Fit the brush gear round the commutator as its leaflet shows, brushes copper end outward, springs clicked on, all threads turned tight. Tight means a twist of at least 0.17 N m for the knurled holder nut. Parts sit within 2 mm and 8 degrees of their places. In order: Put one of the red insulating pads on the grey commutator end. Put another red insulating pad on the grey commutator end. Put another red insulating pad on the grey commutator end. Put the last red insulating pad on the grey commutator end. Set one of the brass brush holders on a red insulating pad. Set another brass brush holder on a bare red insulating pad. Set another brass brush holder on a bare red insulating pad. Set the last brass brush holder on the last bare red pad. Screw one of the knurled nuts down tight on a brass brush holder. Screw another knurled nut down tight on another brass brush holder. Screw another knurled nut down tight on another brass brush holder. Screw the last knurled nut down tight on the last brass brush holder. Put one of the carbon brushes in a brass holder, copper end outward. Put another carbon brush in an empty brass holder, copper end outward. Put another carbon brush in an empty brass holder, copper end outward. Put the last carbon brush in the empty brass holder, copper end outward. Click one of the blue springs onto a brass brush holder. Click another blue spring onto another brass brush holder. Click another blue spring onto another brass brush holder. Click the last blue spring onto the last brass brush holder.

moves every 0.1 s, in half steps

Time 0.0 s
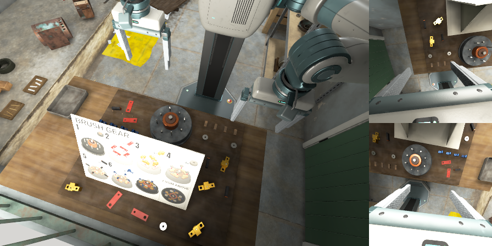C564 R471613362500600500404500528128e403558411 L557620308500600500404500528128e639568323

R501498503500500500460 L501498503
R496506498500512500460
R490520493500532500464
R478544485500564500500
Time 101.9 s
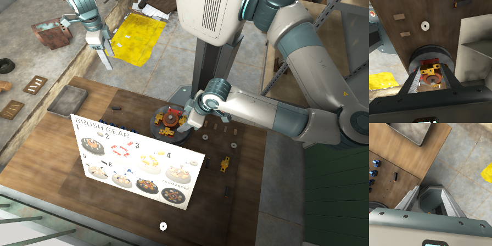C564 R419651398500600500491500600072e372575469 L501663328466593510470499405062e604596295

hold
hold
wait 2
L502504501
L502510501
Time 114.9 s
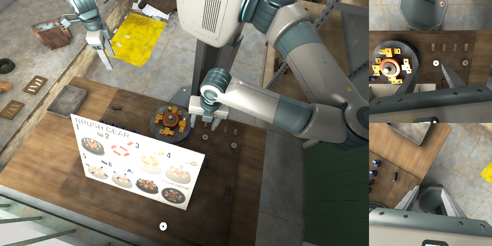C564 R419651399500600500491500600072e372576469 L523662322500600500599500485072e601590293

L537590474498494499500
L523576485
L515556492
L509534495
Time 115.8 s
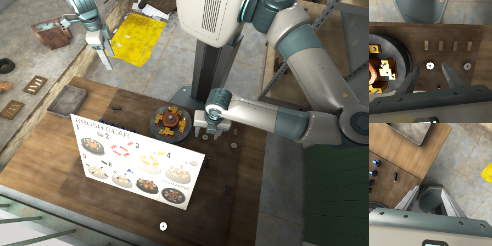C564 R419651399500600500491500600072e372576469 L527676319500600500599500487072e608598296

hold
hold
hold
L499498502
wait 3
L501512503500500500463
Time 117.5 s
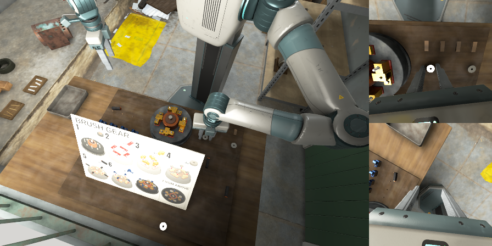C564 R419651399500600500491500600072e372575469 L527681319500600500599500487035e607601296

hold
hold
hold
L502494501
L502480501
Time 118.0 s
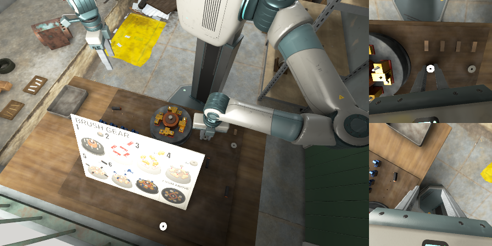C564 R419651398500600500491500600072e372575469 L527681319500600500599500487023e607600296

L498458504500498500500
L484428510500490500500
L468402520500480500500
L451384532500470500500e435446477
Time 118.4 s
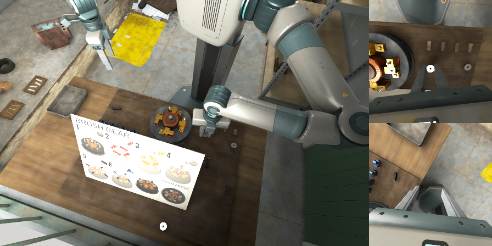C564 R419651398500600500491500600072e372575469 L525671320500600500600500492023e605597295

L438380541500464500500e417442475
L425404550500454500500e392448476
L416438555501448498500
L419474552501450498500
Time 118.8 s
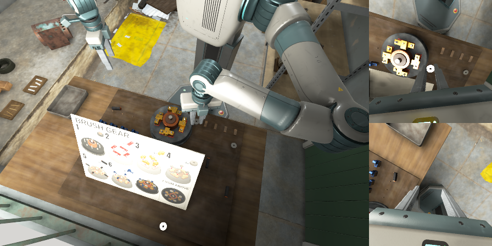C564 R419651399500600500491500600072e372575469 L513655327500600499599500517023e589588291

L430496544502458501500
L455514529501472503500
L478522518501484503500
L494518508
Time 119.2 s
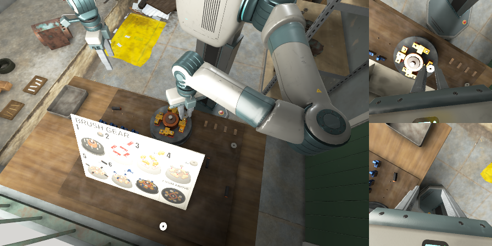C564 R418651399500600500491500600072e372575469 L503656333500600500594500535023e577589290

hold
hold
hold
hold
L502500501500484500500
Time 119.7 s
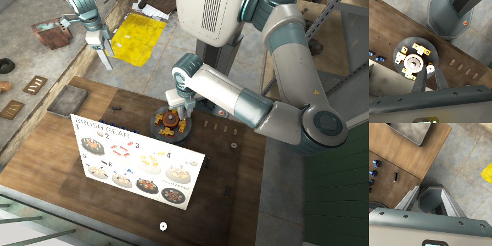C564 R418651399500600500491500600072e372575469 L503657333500600500593500536023e576590290

L502502501500472500500
L502506501500472500500
L502510501
L501512503
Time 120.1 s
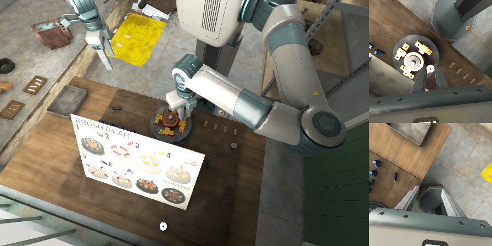C564 R418651399500600500491500600072e372575469 L503658333500600500587500548023e576591290

L501510503
L502506501
L502502501
hold
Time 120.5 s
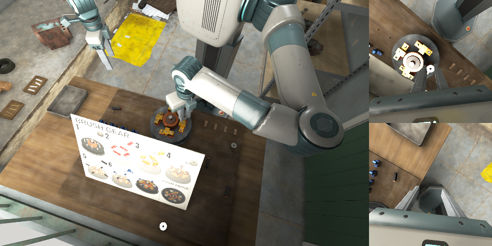C564 R418651399500600500491500600072e372575469 L503660333500600500587500549023e576592290

hold
L502502501
L502506501500508500500
L502508501500546500500
L502504501500592500500e497498501
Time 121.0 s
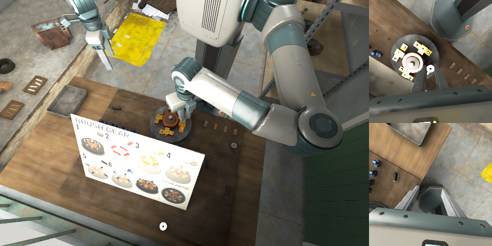C564 R419651399500600500491500600072e372575469 L503661333501600500590499543023e576593290

L502500501499624502500
L502500501499638502500
L502500501500642500500e498492499
L501500503500644500500
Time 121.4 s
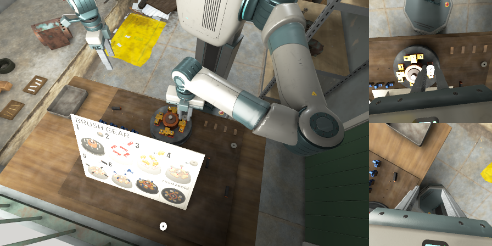C564 R419651399500600500491500600072e372575469 L503661333500600500595500470023e576592290

L499500502500644500500
L499500502500644500500e498494499
L499500502500644500500
L499500502500644500500
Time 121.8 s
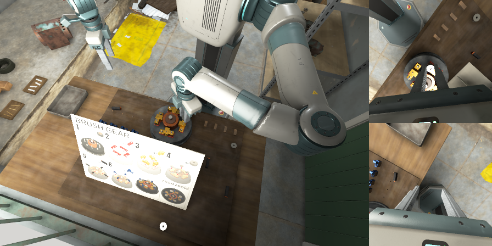C564 R419650398500600500491500600072e372575469 L503661333500600500542499409023e576590290

L499500502500644500500e501490498
L499500502500646500500
L499500502500646500500
L499500502500644500500
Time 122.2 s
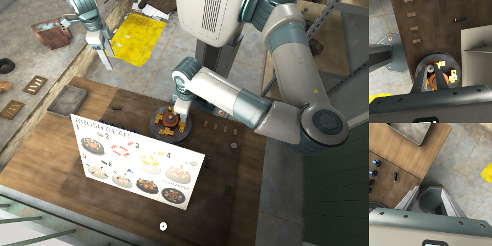C564 R419651399500600500491500600072e372576469 L503661333500600499470500405023e576589290

L501500503500644500500e500494500
L501500503500644500500
L501500503501644498500
L501500503501644498500
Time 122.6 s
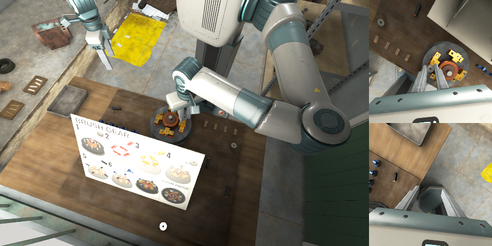C564 R419651399500600500491500600072e372575469 L503661333500600499405500468023e576588290

L501500503501644498500e496494500
L501500503501644498500
L501500503501644498500
L501500503501644498500e496492498
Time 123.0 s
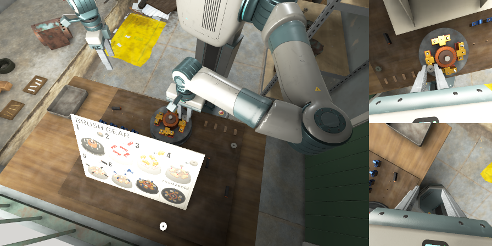C564 R419651399500600500491500600072e372575469 L503661333500600500413500548023e576587290

L501500503501644498500
L501498503500646500500
L501498503500644500500
L501498503500638500500e497496501
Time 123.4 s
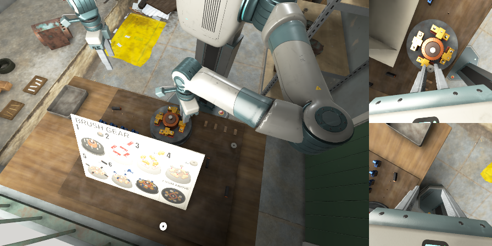C564 R418651399500600500491500600072e372575469 L503661333500600500478500597023e576586290

L501498503500598500500
L501498503500554500500
hold
hold
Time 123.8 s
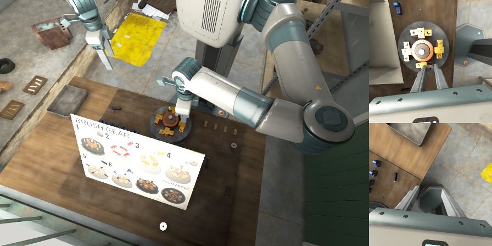C564 R418651399500600500491500600072e372576469 L503661333500600500520500598023e576585290

hold
hold
L501498503500454500510
L501498503500406500508e498504499
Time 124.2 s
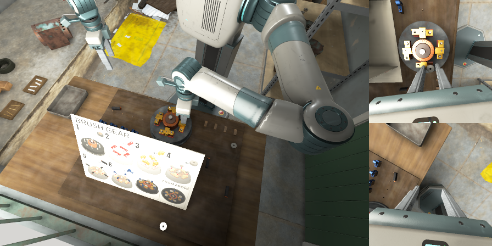C564 R418651399500600500491500600072e372576469 L503661333500600500509500600033e576586290

L502498501500370500500
L502500501500358500500
L503500499500356500500e500506500
L504500502500356500500
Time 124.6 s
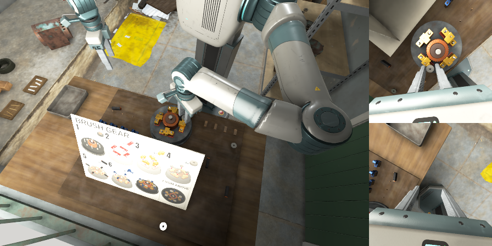C564 R419651399500600500491500600072e372575469 L503661333500600500434500575031e576587290

L502498501500356500500
L504498502500356500500e500502500
L502498501500356500500
L502498501499356502500
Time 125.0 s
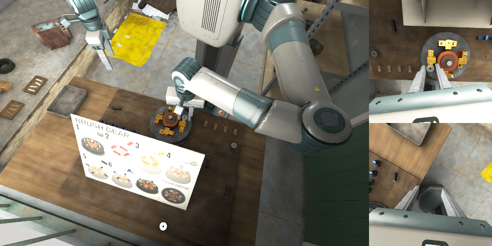C564 R418651399500600500491500600072e372576469 L503661333500600500400500502031e576587290

L502500501499356502500
L502500501500356500500
L502498501500356500500e497508501
L502498501500356500500
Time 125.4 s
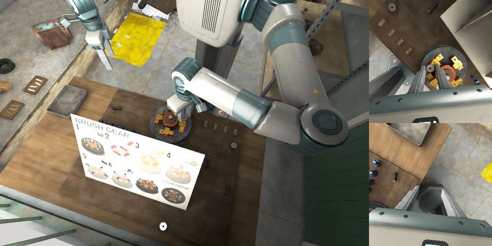C564 R418651399500600500491500600072e372575469 L503661333500600500424500435031e576589290

L502498501500356500500e500504500
L502500501499356502500
L502498501499356502500
L502498501499356502500e499506502
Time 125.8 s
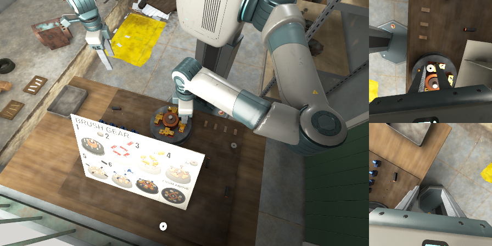C564 R418651399500600500491500600072e372575469 L503661333500600500508500400031e576590290

L502498501500356500500
L502500501500356500500
L503500504500356500500e498504499
L502500501500356500500
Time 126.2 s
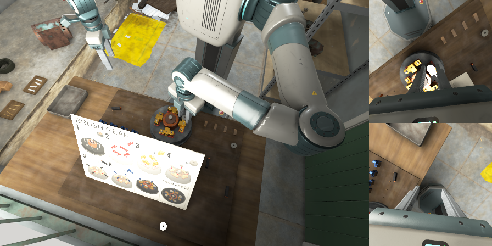C564 R419651399500600500491500600072e372575469 L503661333500600500579500439031e576591290

L502498501500356500500
L502496501500356500500
L502498501500356500500
L504498502500364500500e496508503
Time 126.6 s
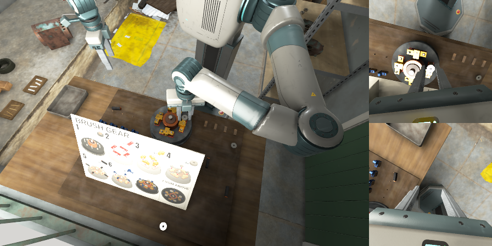C564 R418651399500600500491500600072e372576469 L503661333500600500598500518031e576592290

L502500501500402500500
hold
hold
hold
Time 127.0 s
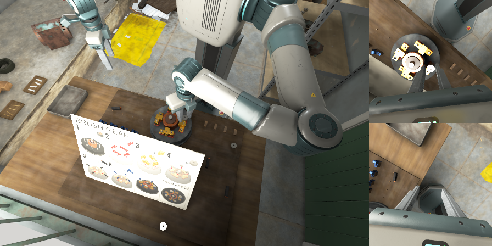C564 R418651399500600500491500600072e372575469 L503661333500600500587500549031e576593290

hold
hold
L504498502500546500469
L504498502500592500500e498490499
L502498501500628500500
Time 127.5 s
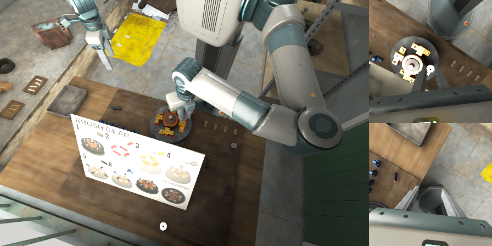C564 R419651399500600500491500600072e372575469 L503661333500600500596500530024e576593290

L502498501500640500500
L500498500500644500500
L500498500500644500500e498490499
L500498500500644500500
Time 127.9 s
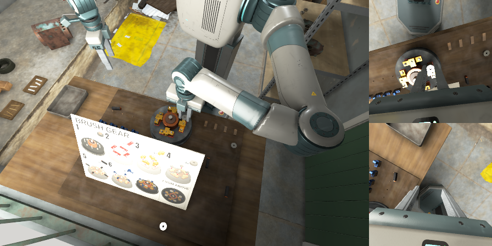C564 R419651399500600500491500600072e372576469 L503661333500600500587500450023e576592290

L500498500499644502500
L499498502499644502500
L499498502500644500500e496492500
L499498502500644500500
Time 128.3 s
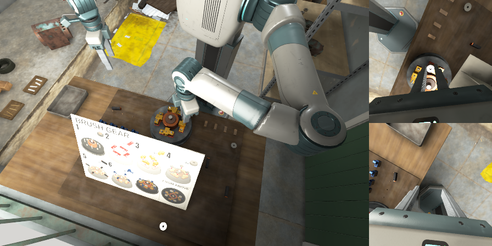C564 R419651398500600500491500600072e372575469 L503661333500600500522500402023e576590290

L499498502500644500500
L499498502500644500500e498492499
L499498502500644500500
L499498502502644501500
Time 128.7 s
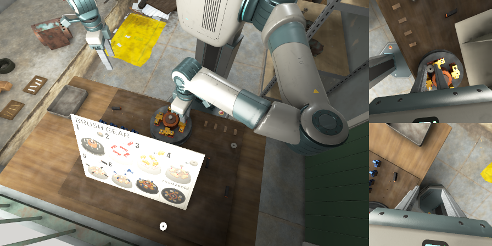C564 R419651399500600500491500600072e372575469 L503661333501600500442500418023e576589290

L498498504502646501500e500494500
L500498504502646501500
L500498504500644500500
L500498504500644500500e498492499
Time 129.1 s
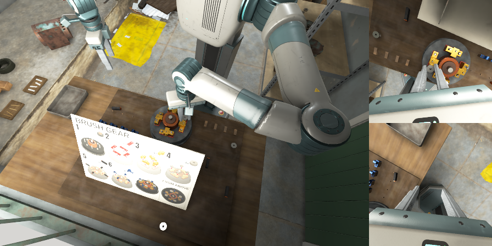C564 R419651398500600500491500600072e372575469 L503661333500600500401500488023e576588290

L500498504500644500500
L500498504501644498500
L501498503501644498500
L501498503501644498500e496492498
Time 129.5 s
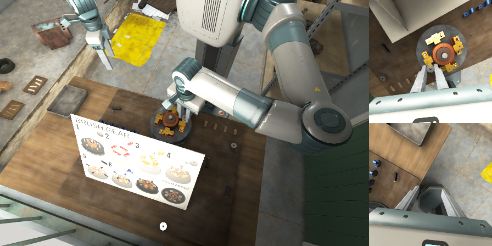C564 R419651398500600500491500600072e372575469 L503661333500600500424500566023e576587290

L501496503500644500500
L501496503500644500500
L501496503500638500500
L501496503500598500500
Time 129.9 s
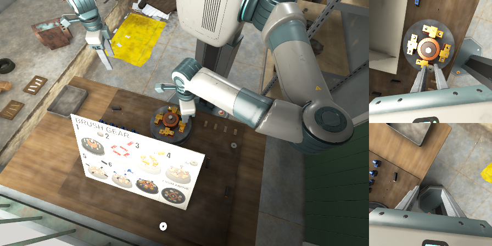C564 R418651399500600500491500600072e372575469 L503661333500600500497500600023e576586290

L501496503500554500500e497496501
hold
hold
hold
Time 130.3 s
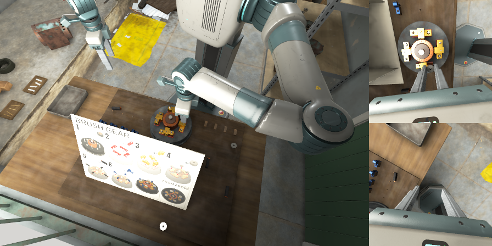C564 R418651399500600500491500600072e372576469 L503661333500600500521500598023e575586290

hold
L502496501500454500510
L502496501500406500508e500502500
L502496501500370500500
